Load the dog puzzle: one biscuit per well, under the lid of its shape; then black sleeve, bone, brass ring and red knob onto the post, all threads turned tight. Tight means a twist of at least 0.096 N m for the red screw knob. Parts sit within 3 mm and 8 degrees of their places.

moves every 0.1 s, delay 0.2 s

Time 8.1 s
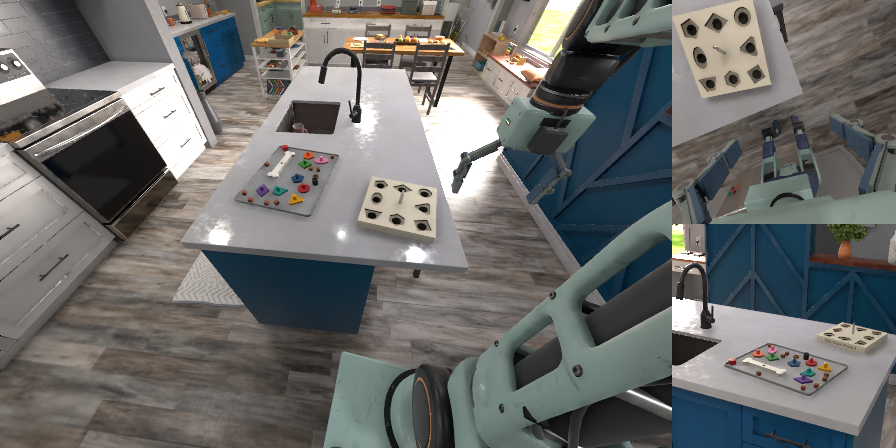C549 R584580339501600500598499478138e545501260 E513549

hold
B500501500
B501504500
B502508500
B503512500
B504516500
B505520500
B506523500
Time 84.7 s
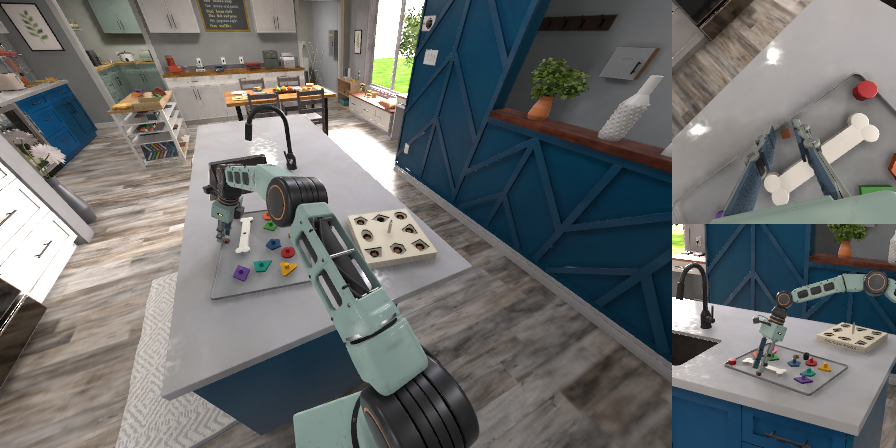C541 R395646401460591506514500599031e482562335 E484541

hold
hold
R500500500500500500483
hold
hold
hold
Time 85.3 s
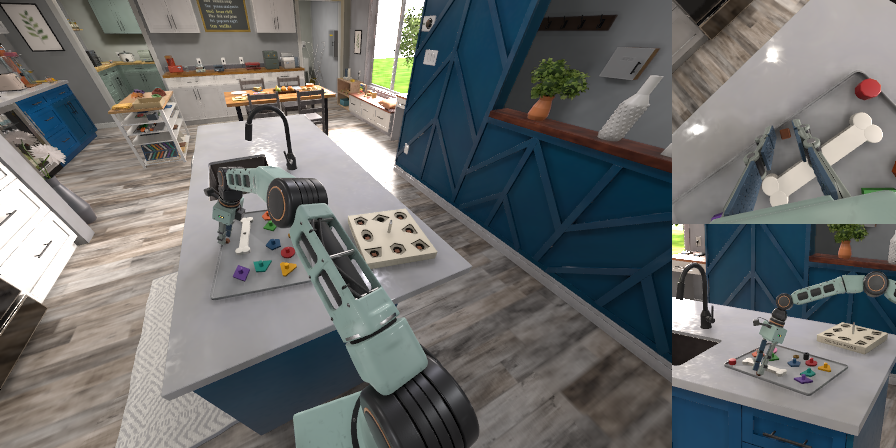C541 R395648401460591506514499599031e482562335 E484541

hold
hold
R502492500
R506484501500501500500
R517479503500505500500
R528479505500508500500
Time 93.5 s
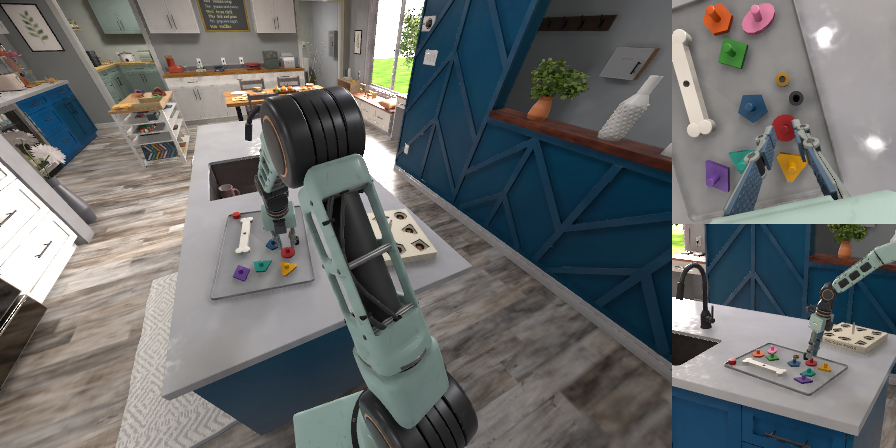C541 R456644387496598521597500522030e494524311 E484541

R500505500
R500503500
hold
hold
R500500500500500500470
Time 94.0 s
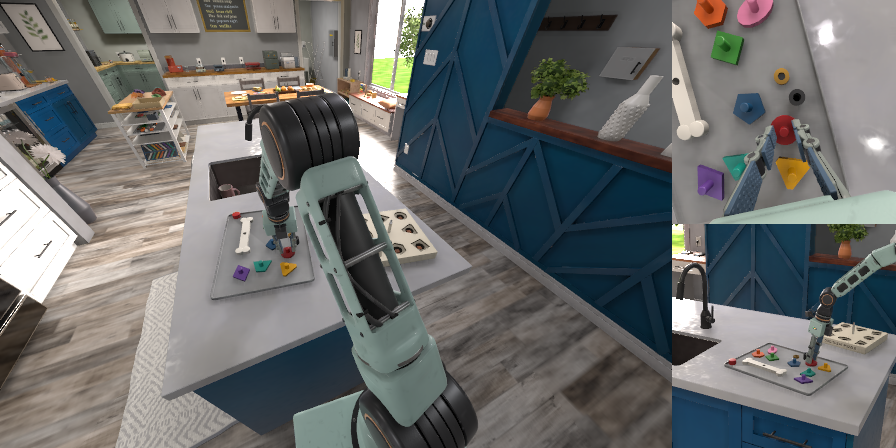C541 R456648387495598521597500522030e493525312 E484541

hold
hold
hold
hold
hold
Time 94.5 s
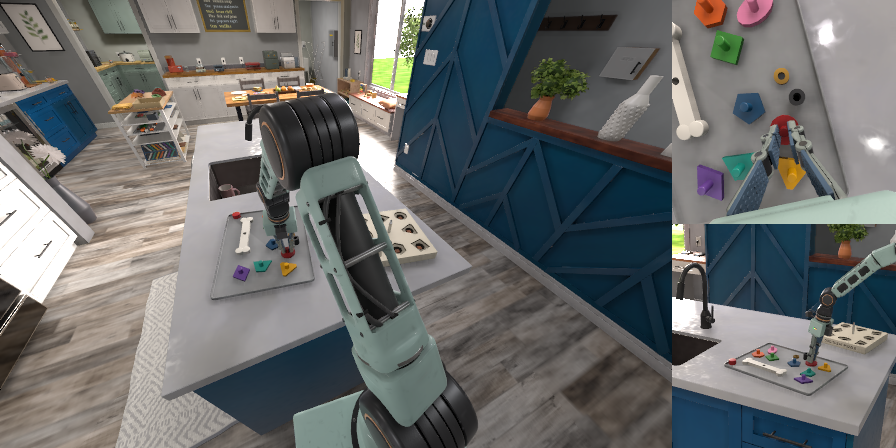C541 R456648387495598521597500522015e493525312 E484541

hold
hold
R500491500
R501481501
R506472503
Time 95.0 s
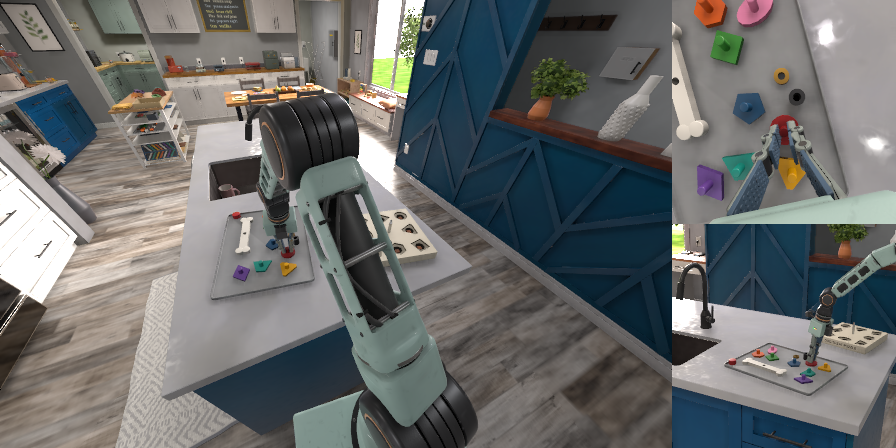C541 R456647387495598521597500522014e494524311 E484541

R513468505
R526467510
R537470515
R544477518499501500500
R547483520
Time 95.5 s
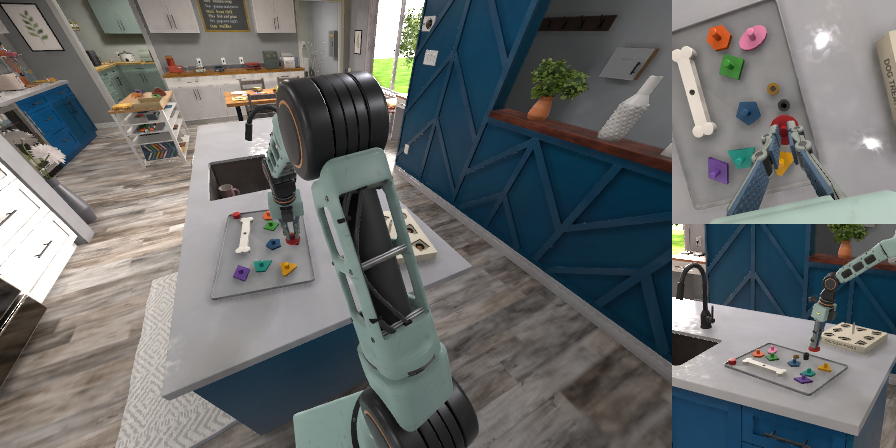C541 R467630391495598521597500522014e502518307 E484541

R550488521
R551492520
R551495521501501500500
R550497520
R550499520500501499500
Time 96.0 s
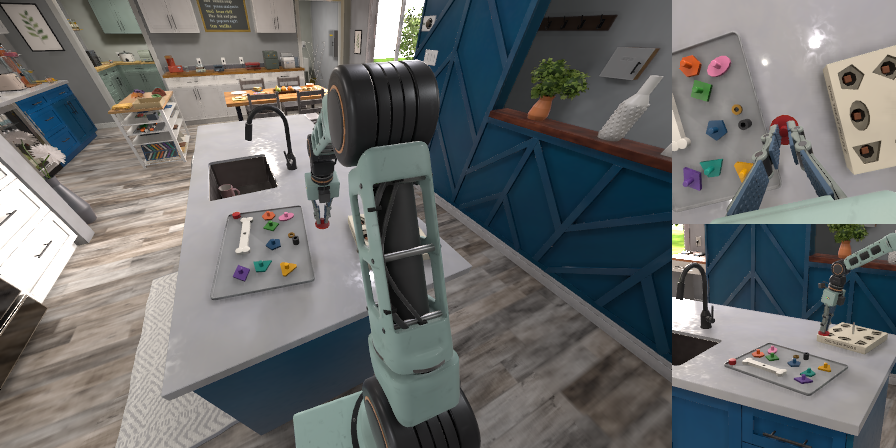C541 R491624402495598520598500522014e511517310 E484541

R551500521
R550502522
R552503521501501500500
R551504521
R550504520
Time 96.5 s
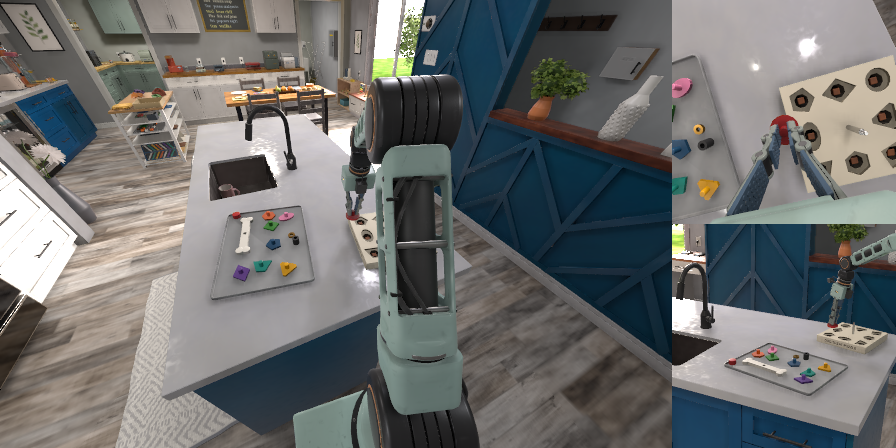C541 R522624414496598520598500520014e524522318 E484541

R549506521500501499500
R550508521
R549510520
R548511519501501500500
R542511517
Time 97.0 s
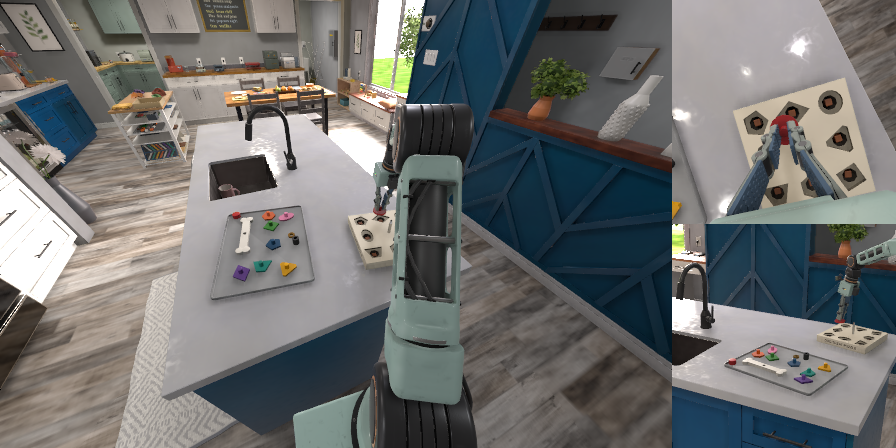C541 R549628425497598520598500519014e536533329 E484541

R536512515
R528512512
R521512509
R513510506
R507508503
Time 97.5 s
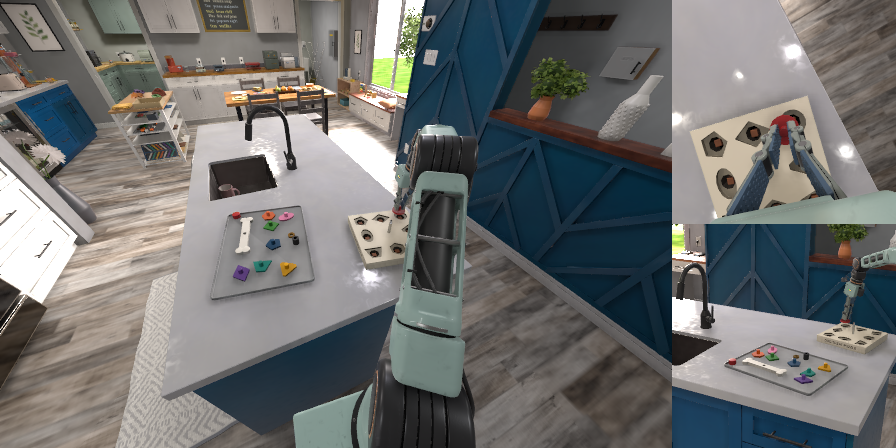C541 R566634432496598520598500518014e544543336 E484541

R503504501
hold
R500500500
hold
R499501500
R499504500
R500508500
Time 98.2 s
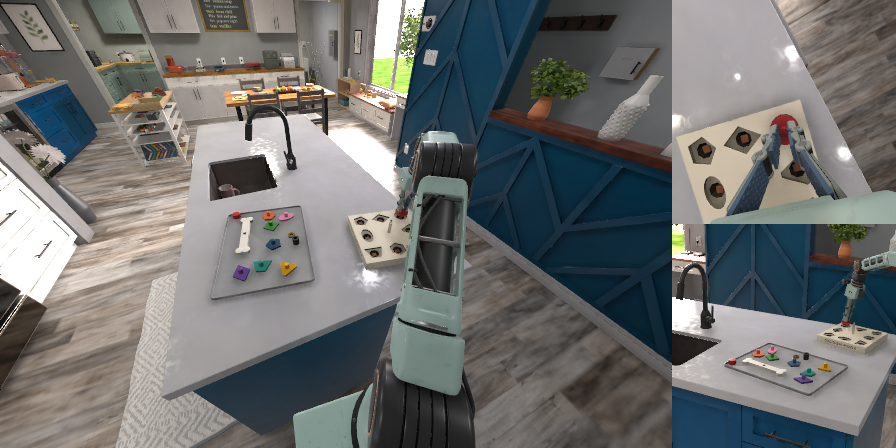C541 R569637434497598521598499518014e547547338 E484541

R500510500
R500509500
R500507500
R500506500
hold
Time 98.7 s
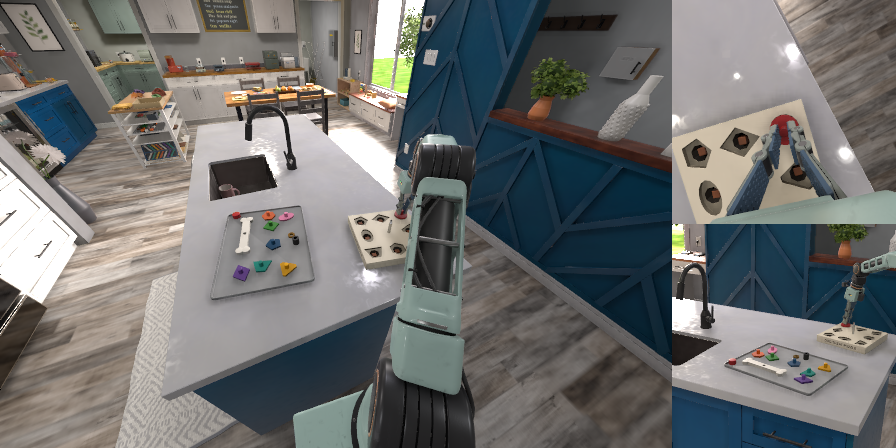C541 R569641434497598521598500518014e547548338 E484541

hold
R500501500500500500510
hold
hold
hold
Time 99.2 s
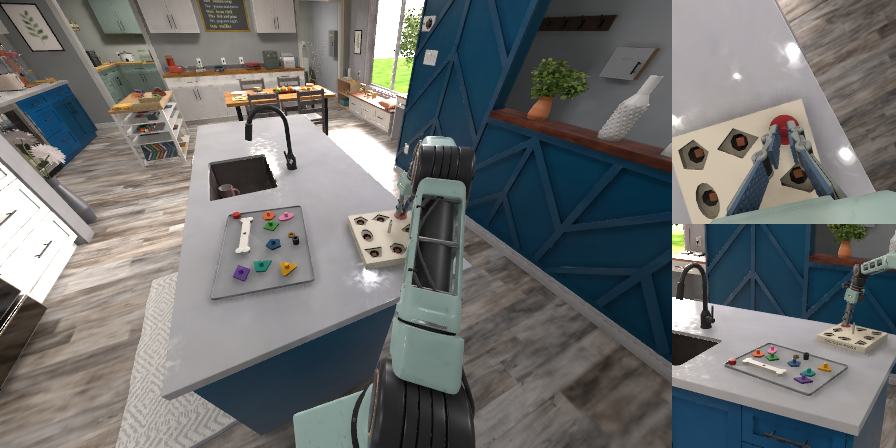C541 R569642434497598521598500518017e547548339 E484541

R500498500
R500492500
R498484499
R490477497499501500500
R480474495498501500506
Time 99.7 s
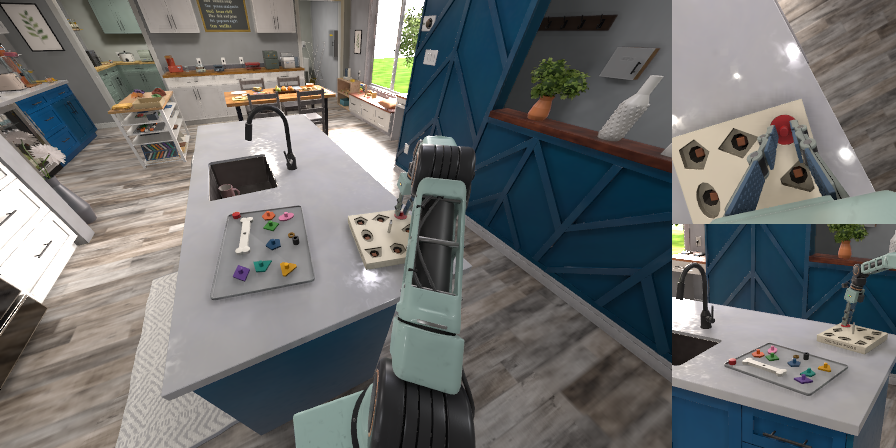C541 R569641434497598521598500518024e547548338 E484541

R466477491
R456481488498500499500
R451486486497501499500
R449491486497501500500
R450495486497500500500
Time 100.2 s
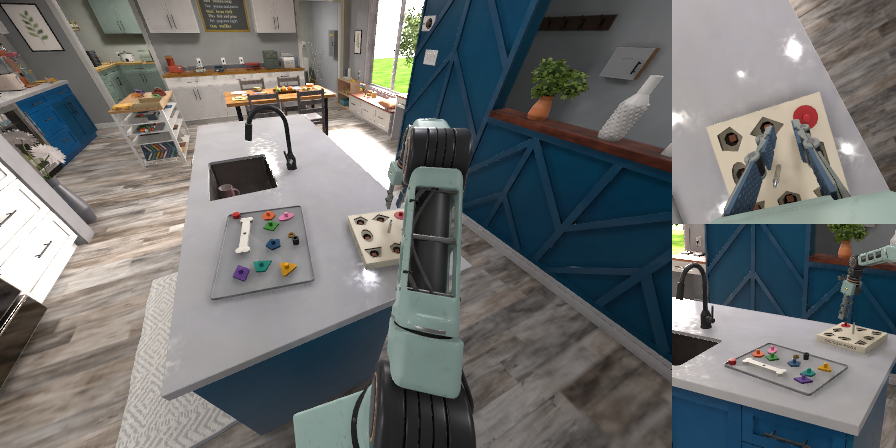C541 R553628429498598518599499517030e536536332 E484541

R449496486497500500500
R449498486
R449500486498501500500
R448501486497501500500
R448503486497501500500
